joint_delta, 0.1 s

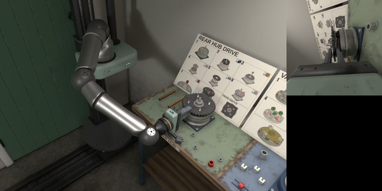R joints 46 96 72 67 9 69 -20, 659 70 888, 0 100 0, 0 0 -100, 15. Torso joints 510. Base. Camera 1063 -514 1559, -59 48 -65, 62 78 1

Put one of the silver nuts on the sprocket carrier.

R504499498492500513501500
